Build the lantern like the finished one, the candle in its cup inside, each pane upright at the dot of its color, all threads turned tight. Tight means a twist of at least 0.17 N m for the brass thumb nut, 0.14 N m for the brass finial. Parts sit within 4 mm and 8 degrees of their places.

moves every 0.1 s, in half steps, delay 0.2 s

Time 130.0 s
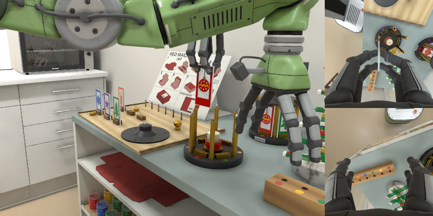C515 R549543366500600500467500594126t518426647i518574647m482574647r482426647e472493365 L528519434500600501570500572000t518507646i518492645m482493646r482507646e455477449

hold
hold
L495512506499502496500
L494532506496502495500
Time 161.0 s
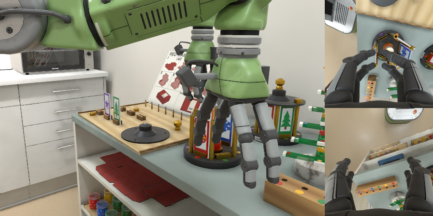C515 R527543350500600500466500594126t518426647i518574647m482574647r482426647e450493349 L526540442499600500571500571015t518515646i518485647m482485646r482515646e448486441

L427498575500506500500
L429500581500506500500
L427500583501506502500
L429498581501506502500
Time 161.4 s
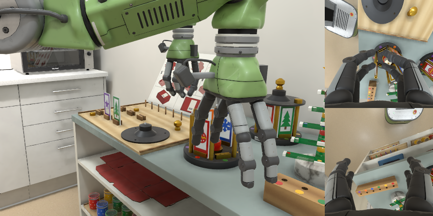C515 R526543350500600500466500594126t518426647i518574647m482574647r482426647e450493348 L513539454501600500572500569015t518515646i518485647m482485646r482515646e437492446

L427498581501506502500
L424498580501506502500
L424498580501506502500
L426498579500506500500
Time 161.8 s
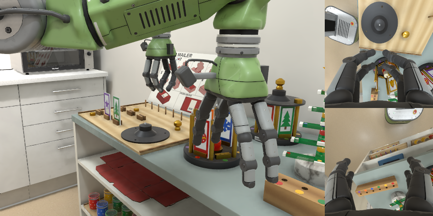C515 R526543350500600500466500594126t518426647i518574647m482574647r482426647e450493348 L500539470501600500575499566015t518515646i518485647m482485646r482515646e425496452

Re503502501 L426498579500506500500e462498518
Re503504501 L428498579501506502500e465492517
Re503504501 L428498579501506502500e472496517
L427500577501506502500
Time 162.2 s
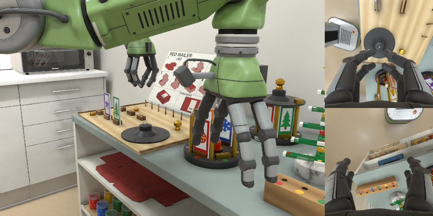C515 R526543350500600500466500594126t518426647i518574647m482574647r482426647e450493348 L483538487501600500578499563015t518515646i518485647m482485646r482515646e415497456

L429498576501506502500
L431500574
L443516559502502499500e484508517
L459534542e486516509
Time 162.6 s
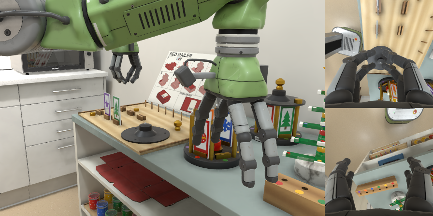C515 R526543350500600500466500594126t518426647i518574647m482574647r482426647e450493348 L466538507500600499581500559015t518515646i518485647m482485646r482515646e409497460

Re500494500 L475542522e493524504
L492540507
L498522501
L499506498
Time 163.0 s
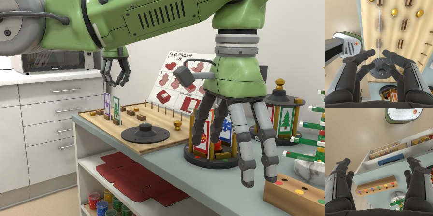C515 R526543350500600500466500594126t518426647i518574647m482574647r482426647e450493348 L457544517500600499582500558015t518515646i518485647m482485646r482515646e406501462

hold
hold
hold
hold
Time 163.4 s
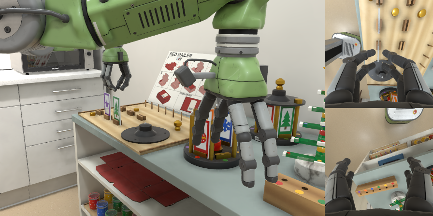C515 R526543350500600500466500594126t518426647i518574647m482574647r482426647e450493348 L457547517500600500581500558015t518515646i518485647m482485646r482515646e406502462

L499500498
L499500496
hold
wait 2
L497510497
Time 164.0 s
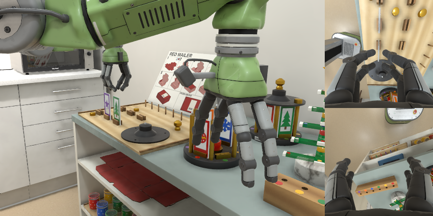C515 R526543350500600500466500594126t518426647i518574647m482574647r482426647e450493348 L457548517500600500581500558015t518515646i518485647m482485646r482515646e406503462

L496522495
L497532497
L497538499
L497536499
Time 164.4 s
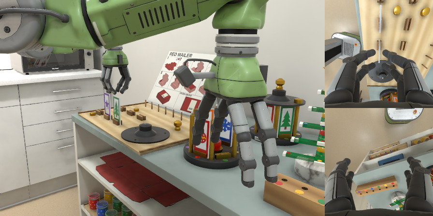C515 R526543350500600500466500594126t518426647i518574647m482574647r482426647e450493348 L457551516500600500581500558015t518515646i518485647m482485646r482515646e405504461

L497530499
L497516499
L499504498
hold
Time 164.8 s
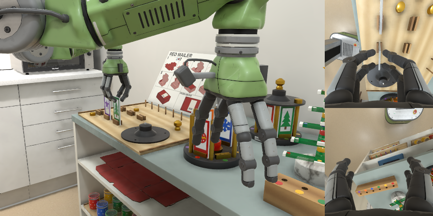C515 R526543350500600500466500594126t518426647i518574647m482574647r482426647e450493348 L457559516500600500581500558015t518515646i518485647m482485646r482515646e405507460

hold
Lt500498500i500503500m500502500r500498500
Lt500495500i500505500m500505500r500496500
Li500505500r500496500
Lt500495500i500506500m500505500r500495500
Lt500495500i500506500m500505500r500495500
